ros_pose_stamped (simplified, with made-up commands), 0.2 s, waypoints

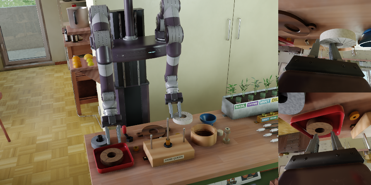R 477 -226 75, 61 -5 -79, 4 100 -4, 41. L 351 138 78, 66 -12 -74, 23 97 5, 33. Base. Camera 1555 -348 807, -89 21 -41, 25 97 -5
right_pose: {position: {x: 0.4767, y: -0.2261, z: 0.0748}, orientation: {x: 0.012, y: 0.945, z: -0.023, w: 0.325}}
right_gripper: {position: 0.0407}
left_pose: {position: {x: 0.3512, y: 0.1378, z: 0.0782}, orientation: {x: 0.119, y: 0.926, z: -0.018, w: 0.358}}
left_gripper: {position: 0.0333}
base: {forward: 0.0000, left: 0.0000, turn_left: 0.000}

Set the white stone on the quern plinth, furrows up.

right_pose: {position: {x: 0.4288, y: -0.2506, z: 0.0763}, orientation: {x: 0.063, y: 0.959, z: -0.028, w: 0.276}}
left_pose: {position: {x: 0.3814, y: 0.1124, z: 0.1171}, orientation: {x: 0.147, y: 0.920, z: -0.029, w: 0.361}}
left_gripper: {position: 0.0008}
base: {forward: -0.0001, left: -0.0001, turn_left: 0.000}
